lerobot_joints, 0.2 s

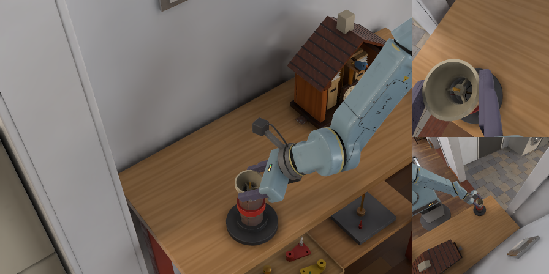R joints -24 41 34 111 58 -41 136, 504 445 145, 66 46 -59, 61 -79 6, 56. Torso joints 475. Camera -135 897 1080, 60 -33 -72, -56 -82 -9
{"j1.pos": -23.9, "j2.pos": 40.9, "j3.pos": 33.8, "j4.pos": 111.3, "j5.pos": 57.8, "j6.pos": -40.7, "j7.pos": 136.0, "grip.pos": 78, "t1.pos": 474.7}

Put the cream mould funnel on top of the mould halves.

{"j1.pos": -22.7, "j2.pos": 41.5, "j3.pos": 35.0, "j4.pos": 111.6, "j5.pos": 56.0, "j6.pos": -40.8, "j7.pos": 137.9, "grip.pos": 70, "t1.pos": 474.6}
